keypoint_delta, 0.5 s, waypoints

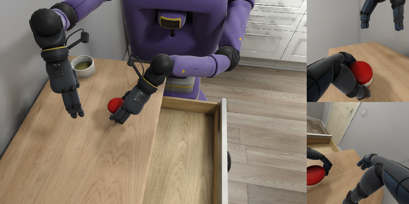R -221 513 415, 4 100 1, 21 0 -98, 83, tips 17 -11 104, 26 92 107, 7 92 107. L -124 628 455, -60 79 14, 22 0 98, 55, tips 17 -3 106, 26 -73 107, 7 -73 107. Camera 1575, -2 79 61, 100 2 0

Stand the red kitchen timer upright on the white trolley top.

R500500499500501501500501501 L430506492478503445515500470t501472498i500520496m500510499
